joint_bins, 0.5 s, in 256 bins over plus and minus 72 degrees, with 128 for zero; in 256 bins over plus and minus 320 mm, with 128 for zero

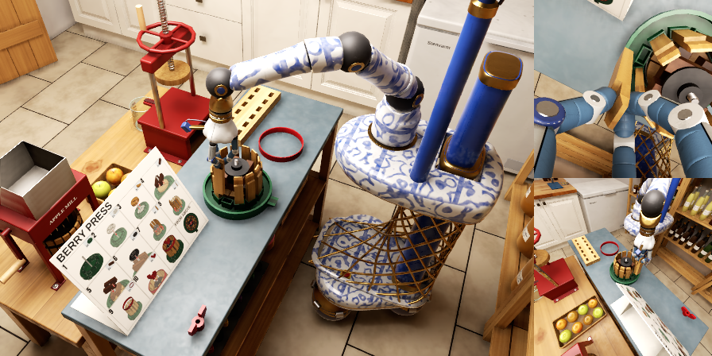R joints -64 44 -33 69 28 70 122, 459 425 252, 2 10 -99, -2 -99 -10, 4, tips 0 -14 147, 6 5 146, -7 5 146. Torso joints 579. Base. Camera -34 1184 1164, 28 -61 -74, -90 -43 1

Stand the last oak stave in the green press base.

131 133 134 139 130 113 114 1 128 128 128 128 128 128 128 128 128 128 128 128 128
